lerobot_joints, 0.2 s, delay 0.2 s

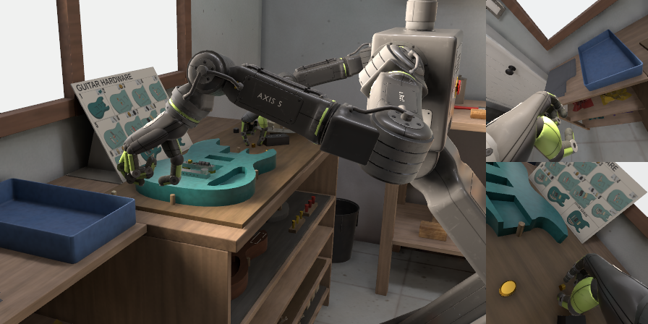R joints 74 62 -91 88 78 -38 7, 550 -320 30, -1 0 -100, 92 39 -1, 11, tips 15 28 124, 16 65 125, 6 43 74, -10 40 66, -22 40 59. L joints 130 108 -112 106 69 -74 22, 363 578 185, 0 0 -100, -92 -39 0, 11, tips 17 -28 106, 17 -65 108, 7 -44 74, -10 -40 66, -21 -39 59. Torso joints 373. Base. Camera -121 1306 496, 38 -88 -29, -92 -40 1
{"right_j1.pos": 74.4, "right_j2.pos": 61.7, "right_j3.pos": -91.3, "right_j4.pos": 88.4, "right_j5.pos": 78.3, "right_j6.pos": -38.4, "right_j7.pos": 7.3, "right_grip.pos": 11, "right_thumb_x.pos": 15.4, "right_thumb_y.pos": 28.2, "right_thumb_z.pos": 123.9, "right_index_x.pos": 15.5, "right_index_y.pos": 65.3, "right_index_z.pos": 125.3, "right_middle_x.pos": 6.1, "right_middle_y.pos": 43.0, "right_middle_z.pos": 73.7, "right_ring_x.pos": -9.9, "right_ring_y.pos": 40.4, "right_ring_z.pos": 65.6, "right_little_x.pos": -21.9, "right_little_y.pos": 39.5, "right_little_z.pos": 59.2, "left_j1.pos": 129.5, "left_j2.pos": 108.3, "left_j3.pos": -112.5, "left_j4.pos": 106.2, "left_j5.pos": 69.1, "left_j6.pos": -73.7, "left_j7.pos": 21.9, "left_grip.pos": 12, "left_thumb_x.pos": 17.4, "left_thumb_y.pos": -28.0, "left_thumb_z.pos": 106.2, "left_index_x.pos": 17.3, "left_index_y.pos": -65.5, "left_index_z.pos": 108.3, "left_middle_x.pos": 6.6, "left_middle_y.pos": -43.6, "left_middle_z.pos": 74.1, "left_ring_x.pos": -9.7, "left_ring_y.pos": -39.9, "left_ring_z.pos": 66.1, "left_little_x.pos": -21.1, "left_little_y.pos": -39.4, "left_little_z.pos": 59.2, "t1.pos": 373.2, "forward.pos": 0.0, "left.pos": 0.0, "turn_left.pos": 0.0}

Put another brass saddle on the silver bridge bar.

{"right_j1.pos": 70.2, "right_j2.pos": 56.6, "right_j3.pos": -82.5, "right_j4.pos": 72.4, "right_j5.pos": 111.0, "right_j6.pos": -51.4, "right_j7.pos": -51.1, "right_grip.pos": 12, "right_thumb_x.pos": 15.5, "right_thumb_y.pos": 27.8, "right_thumb_z.pos": 123.9, "right_index_x.pos": 15.6, "right_index_y.pos": 65.9, "right_index_z.pos": 125.3, "right_middle_x.pos": 6.0, "right_middle_y.pos": 43.2, "right_middle_z.pos": 74.0, "right_ring_x.pos": -9.9, "right_ring_y.pos": 40.4, "right_ring_z.pos": 66.1, "right_little_x.pos": -20.7, "right_little_y.pos": 39.5, "right_little_z.pos": 59.2, "left_j1.pos": 129.5, "left_j2.pos": 108.3, "left_j3.pos": -112.5, "left_j4.pos": 106.2, "left_j5.pos": 69.1, "left_j6.pos": -73.6, "left_j7.pos": 21.9, "left_grip.pos": 12, "left_thumb_x.pos": 17.2, "left_thumb_y.pos": -28.0, "left_thumb_z.pos": 106.2, "left_index_x.pos": 17.2, "left_index_y.pos": -65.2, "left_index_z.pos": 108.3, "left_middle_x.pos": 6.5, "left_middle_y.pos": -43.6, "left_middle_z.pos": 73.7, "left_ring_x.pos": -9.7, "left_ring_y.pos": -39.9, "left_ring_z.pos": 66.1, "left_little_x.pos": -21.7, "left_little_y.pos": -39.5, "left_little_z.pos": 58.8, "t1.pos": 373.2, "forward.pos": 0.1, "left.pos": 0.0, "turn_left.pos": 0.0}
